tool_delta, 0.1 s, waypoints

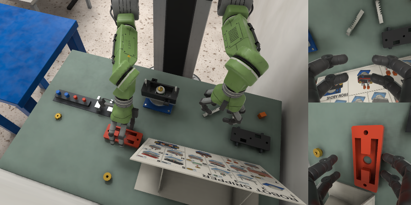R -123 763 284, -12 91 -40, 26 42 87, 81, tips 18 -48 147, 18 50 147, -18 49 147, -18 -47 147. L 214 654 317, 0 100 0, 85 0 -52, 38, tips 18 27 131, 18 -27 130, -18 -27 131, -18 27 130. Base. Camera 1603, 0 88 48, 100 1 0

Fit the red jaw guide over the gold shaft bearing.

R500503498481500500506t500499500i500503499m500503499r500498500 L500500500500500500501t500500500i500500500m500500500r500500500 B500500500
